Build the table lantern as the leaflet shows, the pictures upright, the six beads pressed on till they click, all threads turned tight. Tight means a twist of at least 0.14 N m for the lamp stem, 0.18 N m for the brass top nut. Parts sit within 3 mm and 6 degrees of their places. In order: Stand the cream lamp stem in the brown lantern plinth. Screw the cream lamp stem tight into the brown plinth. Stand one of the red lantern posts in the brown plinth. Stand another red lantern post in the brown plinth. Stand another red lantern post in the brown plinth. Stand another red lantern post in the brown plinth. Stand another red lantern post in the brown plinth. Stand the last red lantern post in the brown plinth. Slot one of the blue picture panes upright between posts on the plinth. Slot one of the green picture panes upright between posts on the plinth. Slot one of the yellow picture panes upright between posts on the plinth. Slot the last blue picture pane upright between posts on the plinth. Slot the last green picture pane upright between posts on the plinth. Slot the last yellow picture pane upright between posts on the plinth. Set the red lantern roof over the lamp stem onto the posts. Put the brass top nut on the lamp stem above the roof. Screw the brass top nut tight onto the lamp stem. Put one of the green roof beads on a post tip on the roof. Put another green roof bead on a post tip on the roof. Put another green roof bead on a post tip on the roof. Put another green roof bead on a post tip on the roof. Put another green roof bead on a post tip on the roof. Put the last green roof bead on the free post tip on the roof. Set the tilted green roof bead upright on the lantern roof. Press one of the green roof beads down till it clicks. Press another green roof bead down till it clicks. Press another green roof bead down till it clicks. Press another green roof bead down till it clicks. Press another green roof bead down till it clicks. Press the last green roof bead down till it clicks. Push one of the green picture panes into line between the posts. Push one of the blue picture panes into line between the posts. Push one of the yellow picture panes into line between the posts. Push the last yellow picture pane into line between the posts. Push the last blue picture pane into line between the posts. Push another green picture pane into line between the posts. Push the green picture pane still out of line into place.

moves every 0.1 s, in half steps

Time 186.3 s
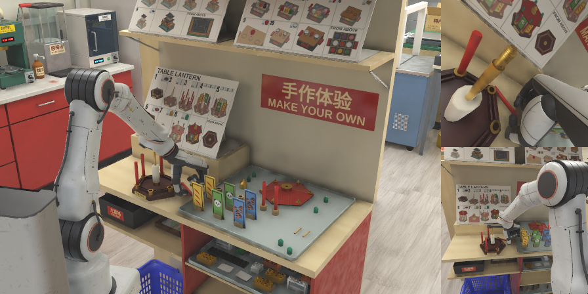C523 R475705625509599488577500564010t524544654i525589656m509562605r486557594l470555585e422580527

R500502500
R498504500
R498504498
R500504498
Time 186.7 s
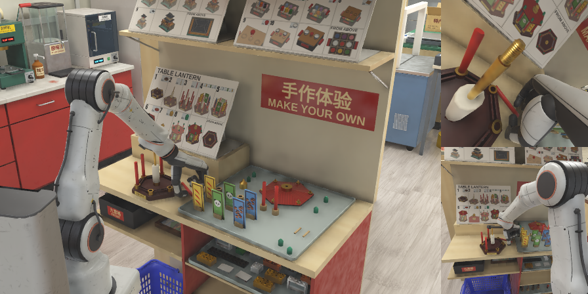C523 R475706625509599489577500564010t524544654i525588656m509562605r486557594l470555585e423580528

R500504498
R500498498
hold
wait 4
Rt500502500i500498500
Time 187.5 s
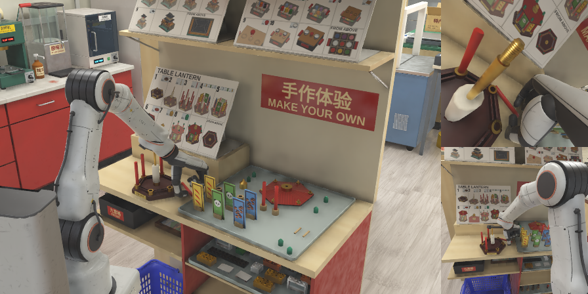C523 R475706625509599489577500564010t524544654i525588656m509562605r486557594l470555585e423580528

Rt500505500i500496500
Ri500496500
Rt500504500i500496500
Ri500496500
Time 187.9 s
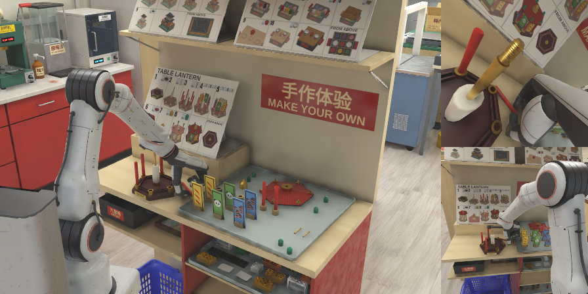C523 R475706625509599489577500564003t524549654i525584656m509562605r486557594l470555585e423580528

Rt500502500i500495500
Rt500503500i500495500
Rt500504500i500495500
Rt500500499i500500499r500500499l500500499
